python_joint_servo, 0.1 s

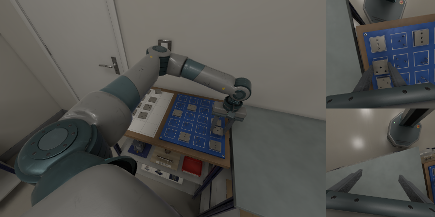R joints -30 135 29 114 123 -67 40, 519 -345 251, 0 0 -100, 0 100 0, 128. L joints 91 29 -100 103 -92 81 -82, 588 111 47, -1 0 -100, -41 91 1, 49. Torso joints 731. Base. Head 44 44. Camera 115 56 579, 51 49 -70, 69 -72 0
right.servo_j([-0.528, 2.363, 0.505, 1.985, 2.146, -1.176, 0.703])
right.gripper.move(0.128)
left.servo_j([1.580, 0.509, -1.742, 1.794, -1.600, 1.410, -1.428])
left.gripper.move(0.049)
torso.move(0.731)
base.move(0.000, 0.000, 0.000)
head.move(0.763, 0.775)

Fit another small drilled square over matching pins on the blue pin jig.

left.servo_j([1.581, 0.514, -1.742, 1.799, -1.600, 1.411, -1.427])
left.gripper.move(0.040)
